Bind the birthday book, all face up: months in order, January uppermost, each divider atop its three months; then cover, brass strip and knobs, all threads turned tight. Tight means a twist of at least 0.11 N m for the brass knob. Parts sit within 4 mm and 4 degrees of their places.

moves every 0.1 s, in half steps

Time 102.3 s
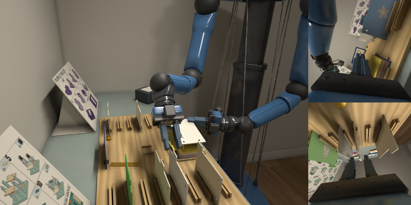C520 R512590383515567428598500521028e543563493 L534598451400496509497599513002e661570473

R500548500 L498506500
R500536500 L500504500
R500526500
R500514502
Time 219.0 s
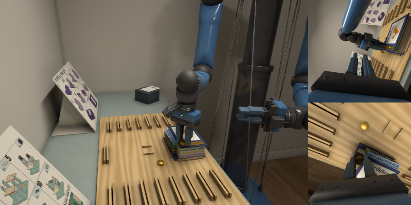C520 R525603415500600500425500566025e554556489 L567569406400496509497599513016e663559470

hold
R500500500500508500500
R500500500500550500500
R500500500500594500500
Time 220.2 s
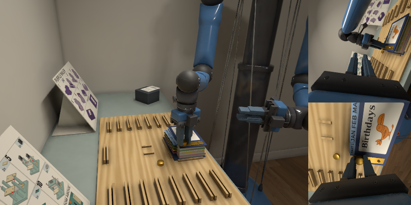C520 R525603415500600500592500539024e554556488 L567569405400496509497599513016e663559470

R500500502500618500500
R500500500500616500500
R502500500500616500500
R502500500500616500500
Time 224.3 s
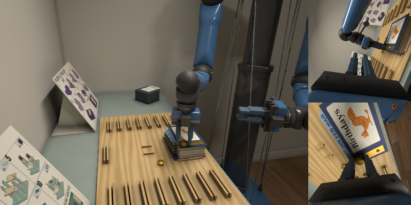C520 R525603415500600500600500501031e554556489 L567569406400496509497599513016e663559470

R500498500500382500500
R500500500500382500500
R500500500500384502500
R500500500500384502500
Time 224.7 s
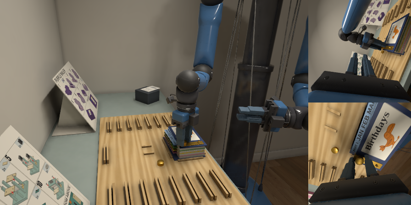C520 R525603415500600500562500578031e554556489 L567569405400496509498599513016e663559470

R500500500500384500500
R500498500500384500500
R500498500500384500500
R500500500500384500500
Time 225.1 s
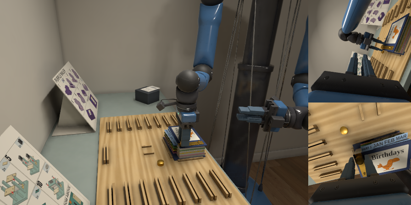C520 R525603415500600500468500595031e554556488 L567569406400496509497599513016e663559470

R500500500500384500500
R500500502500392500500
R502498502500432500500
R502498500500476500500
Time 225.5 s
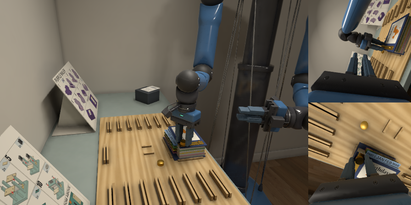C520 R526603415500600500425500566031e554556488 L567569406400496509497599513016e663559470

R500500500
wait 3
R500500500500500500469
hold
hold
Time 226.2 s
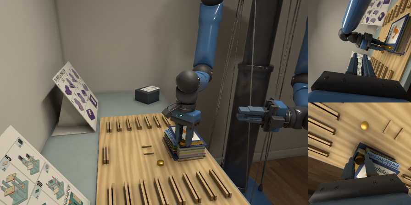C520 R525603415500600500425500566029e554556488 L567569406400496509497599513016e663559470

hold
hold
hold
R500498500500526500500
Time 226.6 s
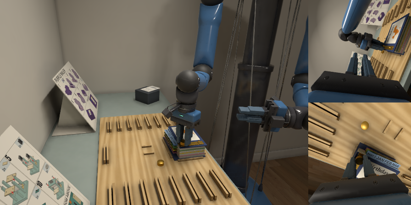C520 R525603415500600500427500568024e554556488 L567569406400496509497599513016e663559470

R500498500500574500500
R500498500500606500500
R500498500500614500500
R500498500500616500500
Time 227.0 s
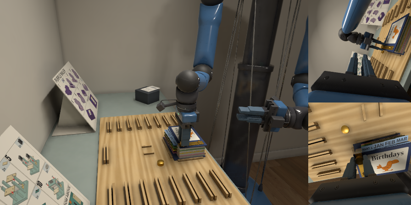C520 R525603415500600500496500600024e554556488 L567569405400496509498599513016e663559470

R500498500500616500500
R500498500500618500500
R500500500500618500500
R500500502500616500500
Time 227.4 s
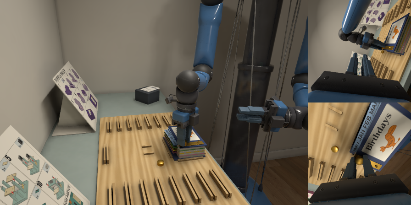C520 R525603415500600500575500566024e554556489 L567569406400496509497599513016e663559470

R500500502500616500500
R500500502500616500500
R500500502500616500500
R502500500500618500500
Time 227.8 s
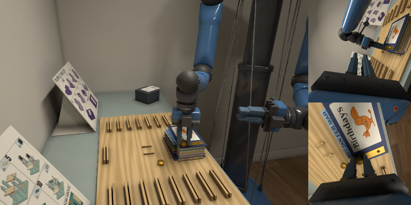C520 R525603415500600500599500484024e554556489 L567569405400496509497599513016e663559470

R502500500500616500500
R502500502500616498500
R502500502500616498500
R502500502500616500500
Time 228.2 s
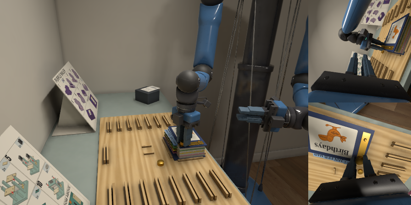C520 R525603415500600500550500414024e554556489 L567569405400496509498599513016e663559470

R502500500500616500500
R502500500500618498500
R502500500500618500500
R502500500500616500500
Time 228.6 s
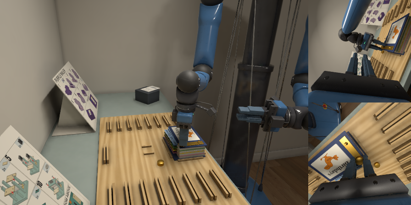C520 R525603415500600500465500406024e554556488 L567569406400496509498599513016e663559470

R502500500498616500500
R500500500498616500500
R500500500500616500500
R500500500500616500500
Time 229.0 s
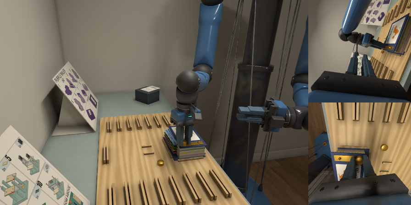C520 R525603415500600500405500468024e554556488 L567569406400496509497599513016e663559470

R500500500500618500500
R500500500500592500500
R500500500500544500500
hold
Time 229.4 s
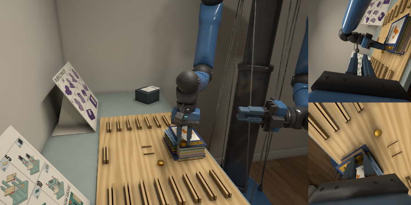C520 R525603415500600500402500520024e554556488 L567569406400496509497599513016e663559470

hold
R500500500500500500510
R500500500500500500507
hold
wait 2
